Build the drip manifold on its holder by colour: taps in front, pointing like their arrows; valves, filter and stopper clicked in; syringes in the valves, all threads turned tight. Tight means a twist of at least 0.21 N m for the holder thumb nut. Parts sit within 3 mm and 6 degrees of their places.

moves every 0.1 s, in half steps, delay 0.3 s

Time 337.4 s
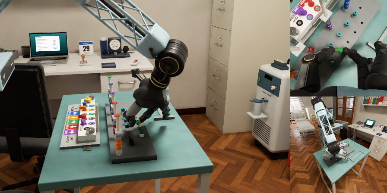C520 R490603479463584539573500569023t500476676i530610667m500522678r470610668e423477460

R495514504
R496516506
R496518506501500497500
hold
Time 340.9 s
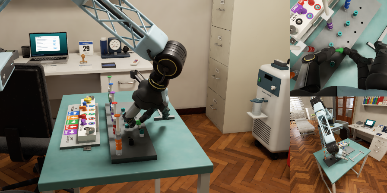C520 R490604478465584541573497569023t500478674i530610667m500524679r470610668e422478458

hold
hold
hold
R496508506
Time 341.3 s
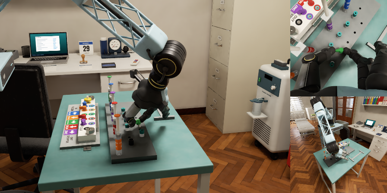C520 R490604479465584541573497568023t500478674i530610667m500524679r470610668e421477458

R496504506
R495498504
R496494501i500502500m500494498r500502499
R497490503i500502499
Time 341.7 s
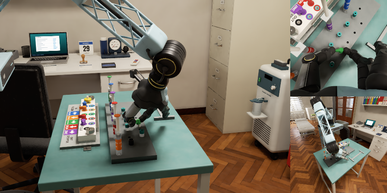C520 R490604479465584541573497568023t500478674i530610667m500524679r470610668e421477458

R498488501m500496499
R500492500i500501499e493498494
hold
hold
